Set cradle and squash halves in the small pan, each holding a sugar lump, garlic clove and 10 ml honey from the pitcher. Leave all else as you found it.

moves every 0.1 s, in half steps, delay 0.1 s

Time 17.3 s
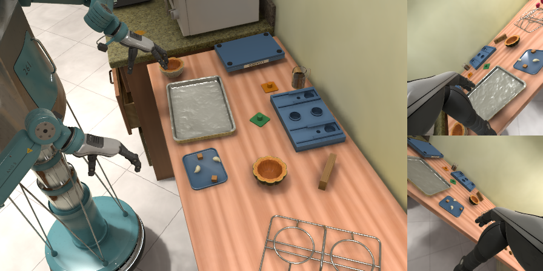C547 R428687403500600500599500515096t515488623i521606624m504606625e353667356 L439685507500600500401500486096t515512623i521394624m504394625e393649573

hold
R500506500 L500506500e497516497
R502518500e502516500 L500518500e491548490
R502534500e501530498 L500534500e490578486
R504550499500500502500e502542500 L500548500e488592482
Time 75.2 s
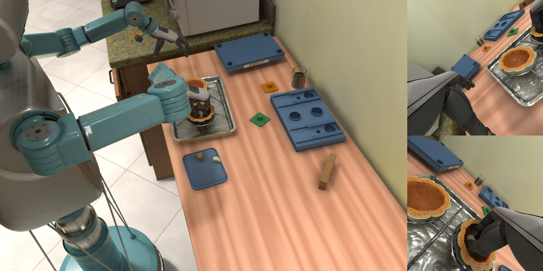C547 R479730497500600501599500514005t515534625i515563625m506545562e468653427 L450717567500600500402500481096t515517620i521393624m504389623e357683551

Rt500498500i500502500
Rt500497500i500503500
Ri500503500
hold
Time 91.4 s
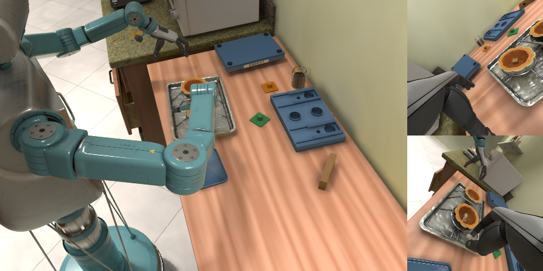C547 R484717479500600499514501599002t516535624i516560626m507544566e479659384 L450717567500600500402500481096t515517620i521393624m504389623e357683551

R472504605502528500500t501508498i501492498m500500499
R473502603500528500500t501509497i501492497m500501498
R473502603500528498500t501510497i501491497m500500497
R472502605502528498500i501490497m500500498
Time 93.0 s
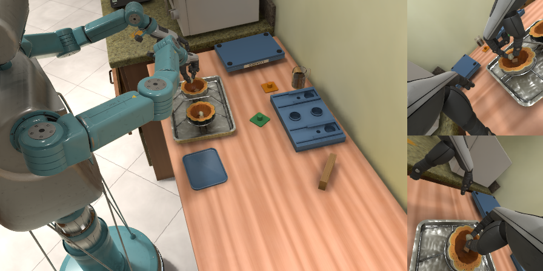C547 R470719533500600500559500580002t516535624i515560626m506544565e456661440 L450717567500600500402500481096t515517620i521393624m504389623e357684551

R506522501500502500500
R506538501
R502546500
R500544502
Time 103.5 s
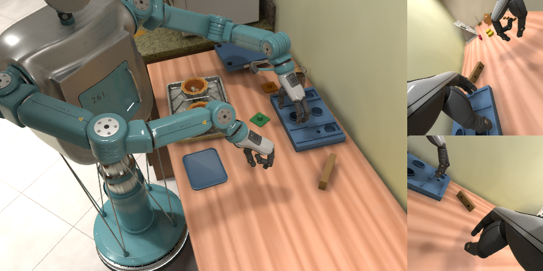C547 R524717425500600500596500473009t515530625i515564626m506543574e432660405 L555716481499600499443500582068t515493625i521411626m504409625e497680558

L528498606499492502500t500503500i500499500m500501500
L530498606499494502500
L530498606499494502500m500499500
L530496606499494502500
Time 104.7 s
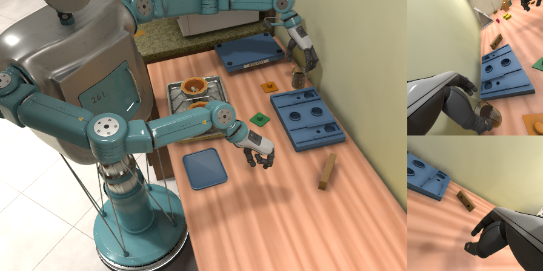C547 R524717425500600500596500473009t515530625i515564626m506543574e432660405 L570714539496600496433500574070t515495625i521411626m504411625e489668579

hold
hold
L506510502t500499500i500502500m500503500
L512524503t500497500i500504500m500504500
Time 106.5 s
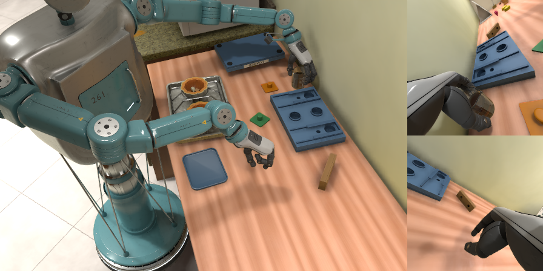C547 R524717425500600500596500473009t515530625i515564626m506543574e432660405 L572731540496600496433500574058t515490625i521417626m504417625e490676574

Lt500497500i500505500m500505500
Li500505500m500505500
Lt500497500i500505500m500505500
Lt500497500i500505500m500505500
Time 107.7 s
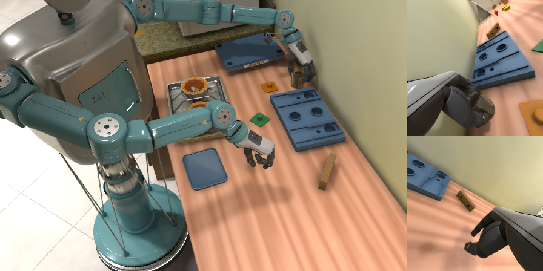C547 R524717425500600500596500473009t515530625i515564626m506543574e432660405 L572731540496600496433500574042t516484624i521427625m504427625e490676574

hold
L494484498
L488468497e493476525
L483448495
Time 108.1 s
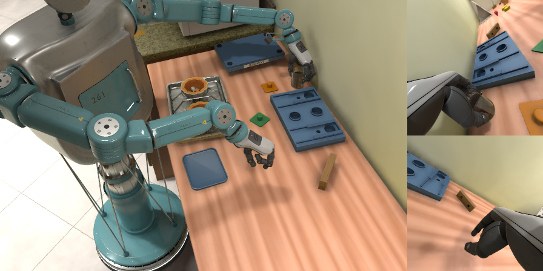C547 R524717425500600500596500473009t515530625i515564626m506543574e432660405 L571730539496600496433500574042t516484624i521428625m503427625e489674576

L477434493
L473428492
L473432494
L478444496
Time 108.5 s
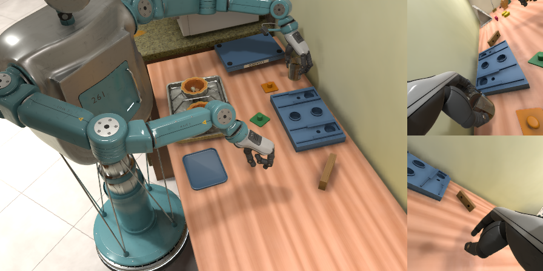C547 R524717425500600500596500473009t515530625i515564626m506543574e432660405 L566717538496600497433500574042t516484624i521428625m503427625e486665584

L485458496
L492476498
hold
hold
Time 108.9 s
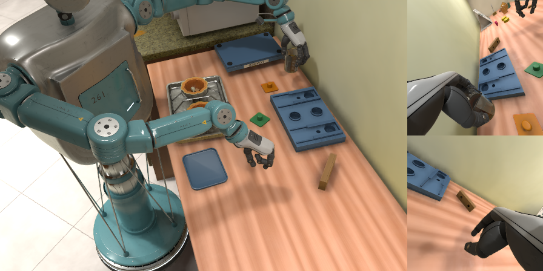C547 R524717425500600500596500473009t515530625i515564626m506543574e432660405 L563709537496600496433500574042t516484624i521428625m503427625e485660586

hold
B498497501
B492490503
B484479505
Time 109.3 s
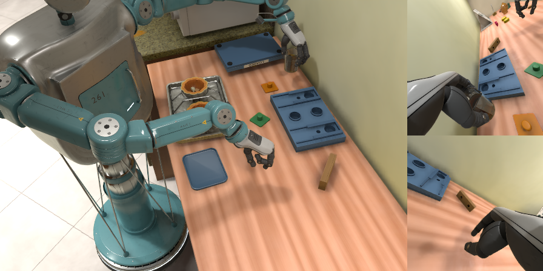C547 R522717425500600500596500473009t515530625i515564626m506543574e430660405 L562710538496600496433500574042t516484624i521428625m503427625e483661586

L494494498 B476468508
B470459510
B466453512
B464450513
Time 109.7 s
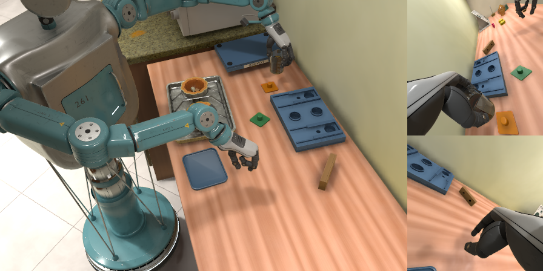C547 R507717423500600500597500475009t515530625i515564626m506543574e413660400 L544710536496600496431500572042t516484624i521428625m503427625e461661582

B464451513
B467454511
B471460510
B476467508
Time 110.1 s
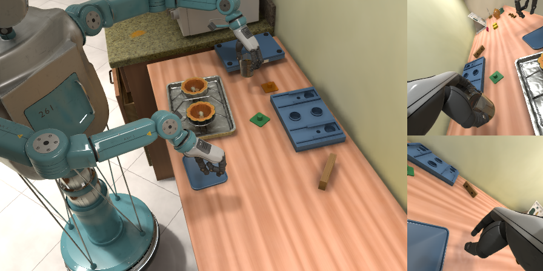C547 R485716419500600500598500479009t515530625i515564626m506543574e393660392 L517709533497600496428500570042t516484624i521428625m503427625e434661577

B483477506
B492489503
hold
hold
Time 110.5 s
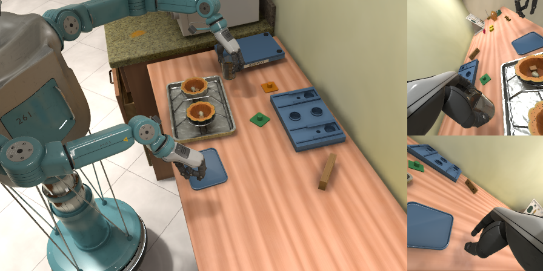C547 R475716417500600500598500480009t515530625i515564626m506543574e386660390 L506709532497600496427500569042t516484624i521428625m503427625e425660575

hold
hold
hold
hold
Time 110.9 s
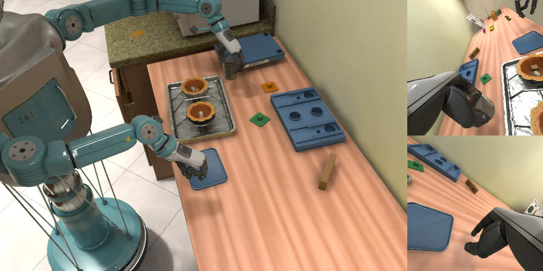C547 R476717417500600500598500480009t515530625i515564626m506543574e387660390 L507709532497600496427500569042t516484624i521428625m503427625e426661575

L501500498
L495498492500506500500
L488498481500512500500
L481500465500522500500
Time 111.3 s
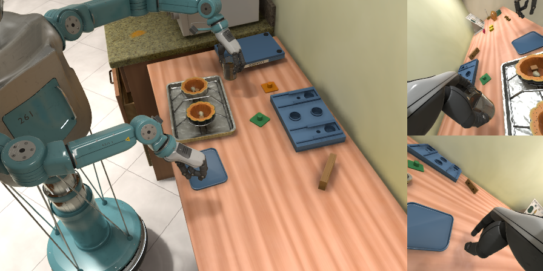C547 R476717417500600500598500480009t515530625i515564626m506543574e387660390 L507709531496600496429500571042t516484624i521428625m503427625e426661575

L475502452500530500500
L472500445500534500500
L468500441500536500500
L467500439500538500500
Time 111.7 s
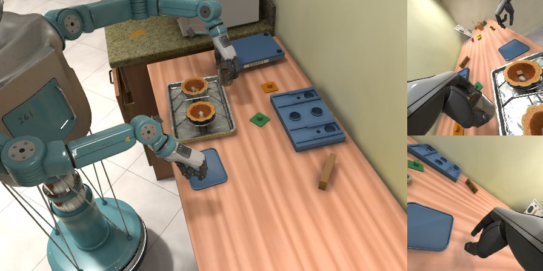C547 R476717417500600500598500480009t515530625i515564626m506543574e387660390 L501710521496600497446500584042t516484624i521428625m503427625e428666572

L467502439500538500500
L467500439500536500500
L467500439499536502500
L467500439499538502500
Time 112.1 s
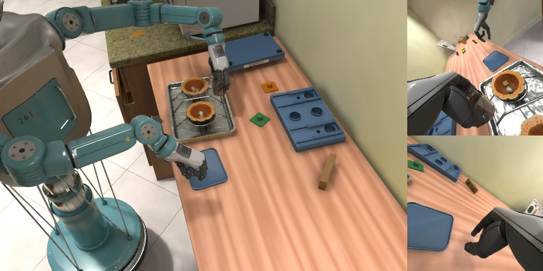C547 R476717417500600500598500480009t515530625i515564626m506543574e387660390 L494710509495600499470500595042t516484624i521428625m503427625e431671566

L468502441500538500500
L470502444498536499500
L473500447498532499500
L477500457499524502500
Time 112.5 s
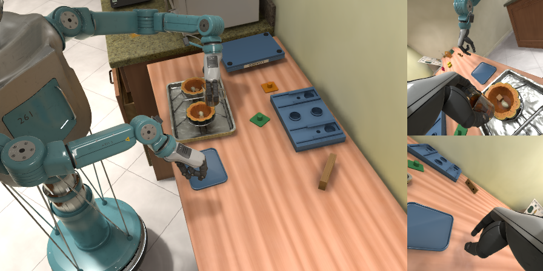C547 R476717417500600500598500480009t515530625i515564626m506543574e387660390 L488711496495600499496500600042t516484624i521428625m503427625e435675558

L485500471500516500500
L492500486500508500500
hold
hold
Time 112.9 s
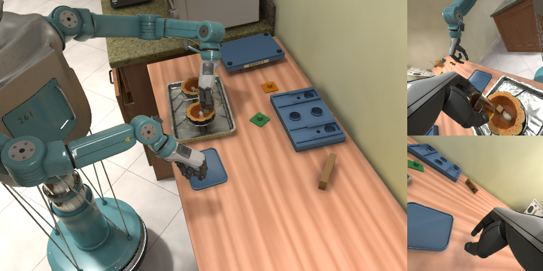C547 R476717417500600500598500480009t515530625i515564626m506543574e387660390 L485711491495600500507500600042t516484624i521428625m503427625e437676556

hold
L505498504496500492500
L506498507493500485500
L506498507489500477500
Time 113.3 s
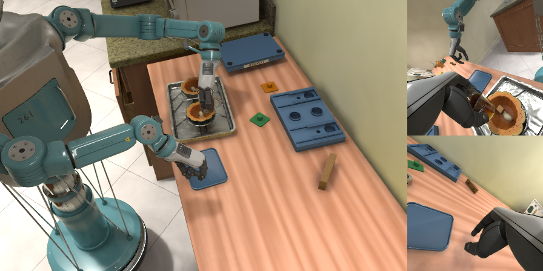C547 R477717417500600500598500480009t515530625i515564626m506543574e387660390 L486711492498600498506502600042t516484624i521428625m503427625e435676558

L504498501489500472500
L503500499488500468500
L503500499487500467500
L500502500485500467500e465488542
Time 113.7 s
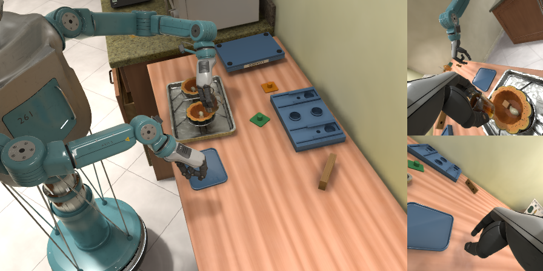C547 R476717417500600500598500480009t515530625i515564626m506543574e387660390 L488711492519598490508508599042t516484624i521428625m503427625e429676566

L500502500487500467500
L500504500487500467500
L500504500487500467500t501467491i499522494m501513497
L500504500487500467500
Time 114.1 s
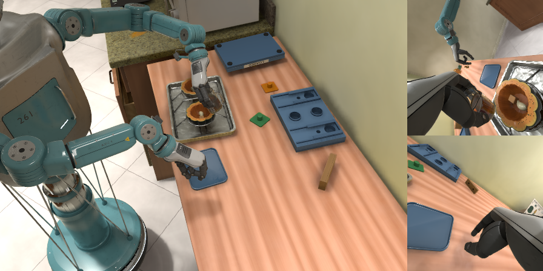C547 R476717417500600500598500480009t515530625i515564626m506543574e387660390 L489711491541589481510516598042t516484624i521428625m503427625e422674573

L498504499487500467500t503465490i499524493m501514496
L497504501486500469500
L497506501486500469500
L497506501487500467500
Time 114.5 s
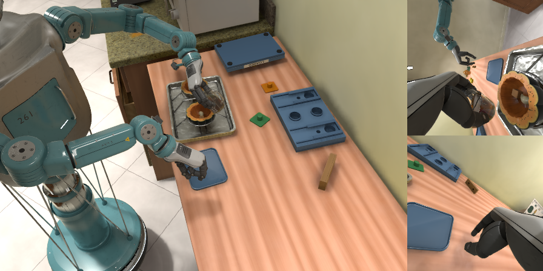C547 R476717417500600500598500480009t515530625i515564626m506543574e387660390 L489712491560575473515523596041t516484625i521428625m504428626e413680575

L496508500487500467500
L497506501490500475500
L497504501494500483500
L499502502497500490500
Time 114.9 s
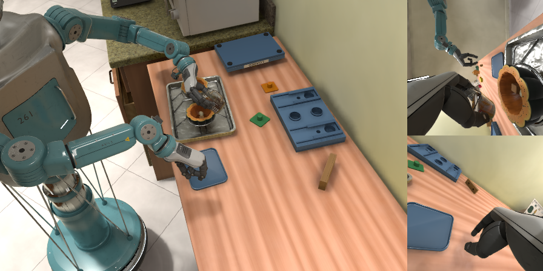C547 R476717417500600500598500480009t515530625i515564626m506543574e387660390 L489713491574559467520527594041t517484625i521428625m504428626e405690574

hold
hold
hold
hold
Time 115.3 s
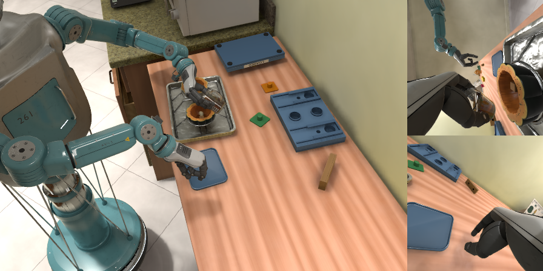C547 R476717417500600500598500480009t515530625i515564626m506543574e387660390 L489713491575557467521528594041t517484625i521428625m504428626e404691573

hold
hold
hold
hold
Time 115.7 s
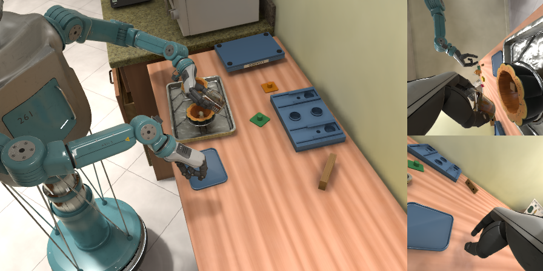C547 R476717417500600500598500480009t515530625i515564626m506543574e387660390 L489713491575557467521528594041t517484625i521428625m504428626e404691573

L498502499495500490500
L496506499490500481500
L498506499493500485500
hold
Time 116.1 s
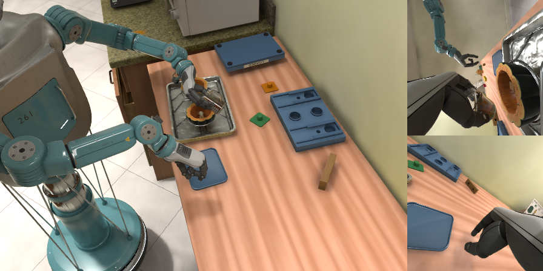C547 R476717417500600500598500480009t515530625i515564626m506543574e387660390 L489714491579549464523530593041t517484625i521428625m504428626e399697570

L500498500
hold
hold
hold
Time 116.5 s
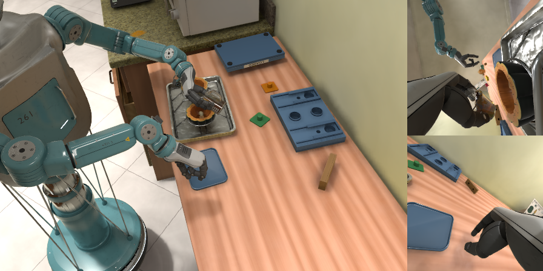C547 R476717417500600500598500480009t515530625i515564626m506543574e387660390 L489713491580548464524529593041t517484625i521428625m504428626e399697570

hold
hold
hold
hold
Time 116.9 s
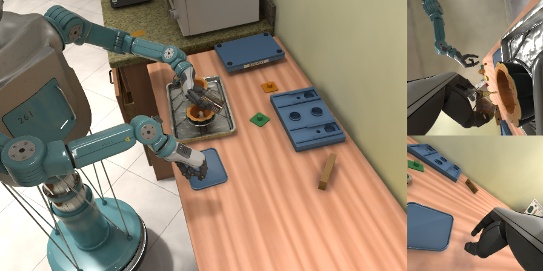C547 R476717417500600500598500480009t515530625i515564626m506543574e387660390 L489713491580548464524529593041t517484625i521428625m504428626e399697570

hold
hold
hold
hold
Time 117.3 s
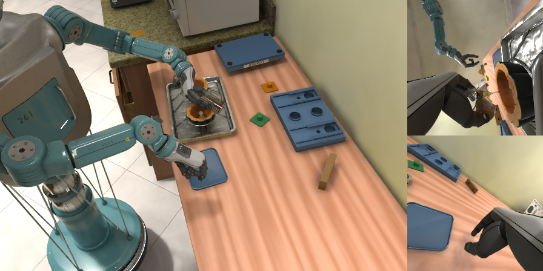C547 R476717417500600500598500480009t515530625i515564626m506543574e387660390 L489713491580548464524529593041t517484625i521428625m504428626e399697570

hold
hold
hold
hold
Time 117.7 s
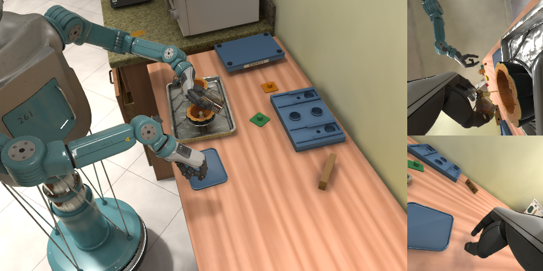C547 R476717417500600500598500480009t515530625i515564626m506543574e387660390 L489713491580548464524529593041t517484625i521428625m504428626e399697570

hold
hold
hold
hold
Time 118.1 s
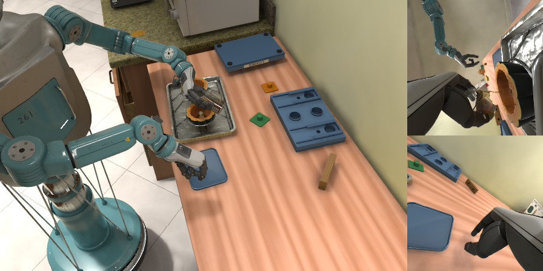C547 R476717417500600500598500480009t515530625i515564626m506543574e387660390 L489713491580548464524529593041t517484625i521428625m504428626e399697570

hold
hold
hold
hold
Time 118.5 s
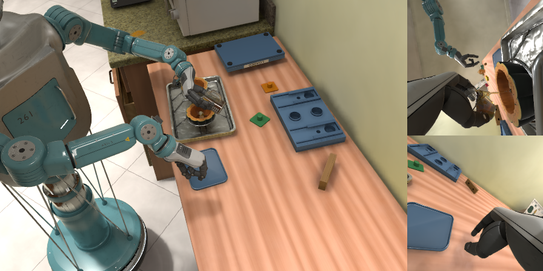C547 R476717417500600500598500480009t515530625i515564626m506543574e387660390 L489713491580548464524529593041t517484625i521428625m504428626e399697570

hold
hold
hold
hold
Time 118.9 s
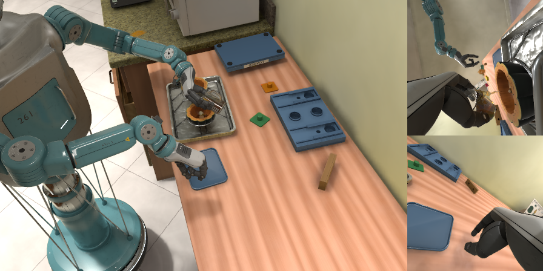C547 R476717417500600500598500480009t515530625i515564626m506543574e387660390 L489713491580548464524529593041t517484625i521428625m504428626e399697570

hold
hold
hold
hold
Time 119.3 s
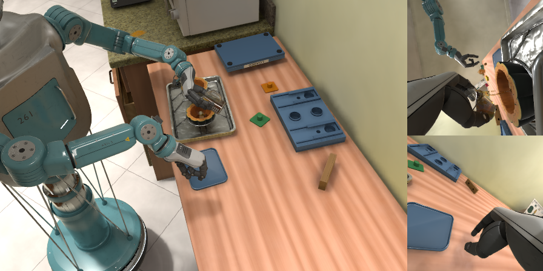C547 R476717417500600500598500480009t515530625i515564626m506543574e387660390 L489713491580548464524529593041t517484625i521428625m504428626e399697570

hold
hold
hold
hold
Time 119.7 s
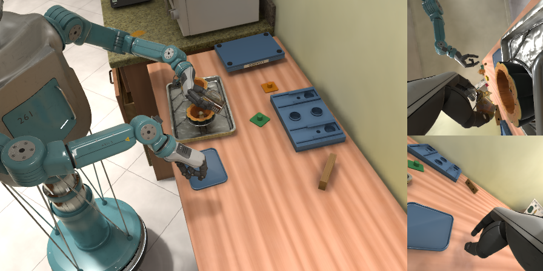C547 R476717417500600500598500480009t515530625i515564626m506543574e387660390 L489713491580548464524529593041t517484625i521428625m504428626e399697570

hold
hold
hold
hold
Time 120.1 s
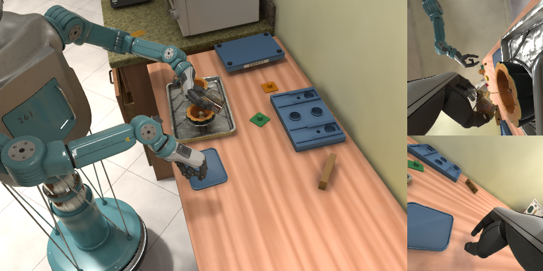C547 R476717417500600500598500480009t515530625i515564626m506543574e387660390 L489713491580548464524529593041t517484625i521428625m504428626e399697570

hold
L500498500500500504500
L500496500505500510500
L503492499509500521500e542442531
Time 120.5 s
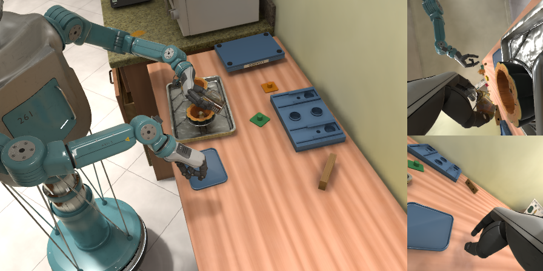C547 R476717417500600500598500480009t515530625i515564626m506543574e387660390 L489713491579550465523529593041t517484625i521428625m504428626e401695571

L503488497512500530500
L505486498515500535500
L503488499516500538500
L502490501516500538500
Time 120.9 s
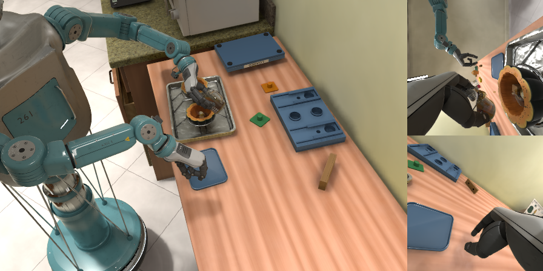C547 R476717417500600500598500480009t515530625i515564626m506543574e387660390 L489712491566569470517525595041t517484625i521428625m504428626e413680576

L502492501515500535500
L502494501515500535500
L500494500515500535500
L500492500515500535500t502463489m501514496
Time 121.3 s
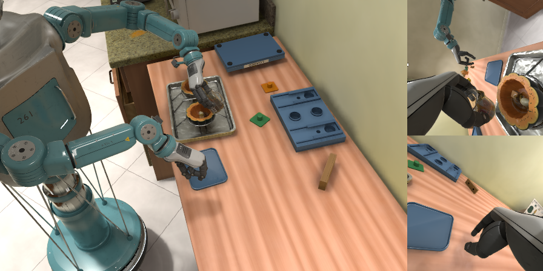C547 R476717417500600500598500480009t515530625i515564626m506543574e387660390 L489712491545587479511518598041t517484625i521428625m504428626e422673573

L499492502514500537500
L497492509514500537500
L494494523516500536500
L489496547516500536500
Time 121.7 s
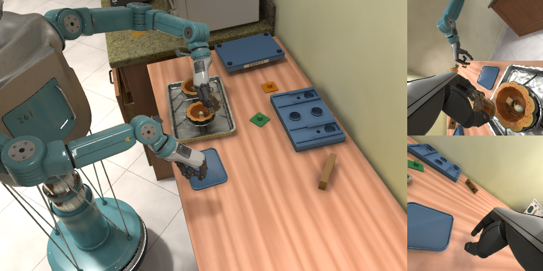C547 R477717417500600500598500480009t515530625i515564626m506543574e387660390 L487711493521597489508510599041t517484625i521428625m504428626e429673567

L483498568515500535500
L481500587511500528500
L481500597508500520500
L482500600505500510500
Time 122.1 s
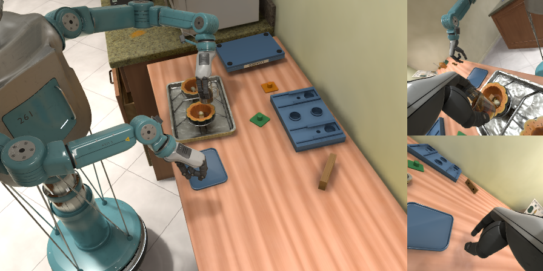C547 R477717417500600500598500480009t515530625i515564626m506543574e387660390 L483711508499600498506502600041t517484625i521428625m504428626e428667571

L482500594502500505500
L485500574e479418535
L489498552e493404519
L497498526e498432506
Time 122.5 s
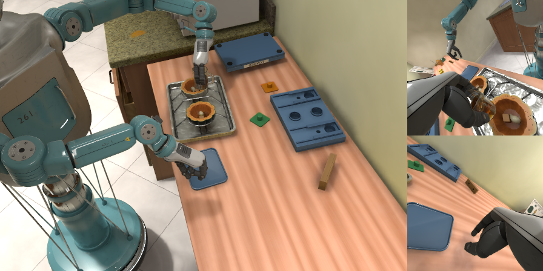C547 R476717417500600500598500480009t515530625i515564626m506543574e387660390 L480711526495600499506501600041t517484625i521428625m504428626e423650578

hold
hold
hold
hold
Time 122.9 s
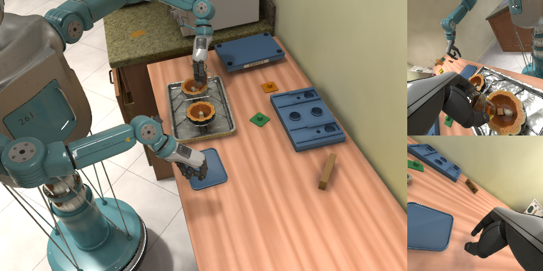C547 R477717417500600500598500480009t515530625i515564626m506543574e387661390 L480711528495600500506501600041t517484625i521428625m504428626e424647578

hold
hold
hold
hold
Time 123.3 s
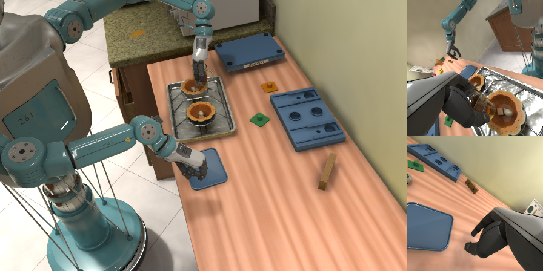C547 R477717417500600500598500480009t515530625i515564626m506543574e387661390 L480711528495600500506501600041t517484625i521428625m504428626e424647578

hold
hold
L498496495496504492500e501446496
L499494497496502483500e502402490
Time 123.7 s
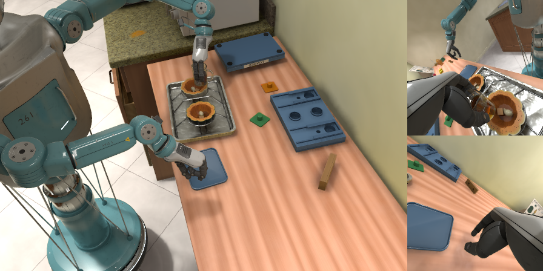C547 R476717417500600500598500480009t515530625i515564626m506543574e387661390 L479711528495600499507501600041t517484625i521428625m504428626e424644578

L502496501493498474500
L503500503488498468500
L504500501484500464500e464490523
L502500501484500464500
